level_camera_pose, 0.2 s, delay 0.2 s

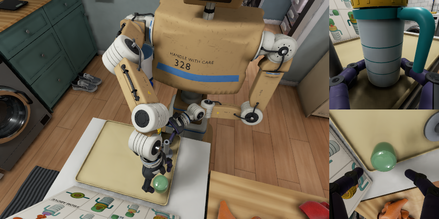R -8 632 166, 16 98 -13, 64 0 77, 73, tips 0 -45 146, 0 45 146. L -36 692 359, -83 13 -54, -55 0 84, 52, tips 0 34 145, 0 -35 147. Base. Camera 722, 1 80 60, 100 -1 0
R498658292516598487564500577073t500500500i500500500 L491673340417513446445500584052t500500500i500500500 B500500500

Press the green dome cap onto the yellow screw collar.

R498664291 L491673340417513446445500584038t500477494i500536489
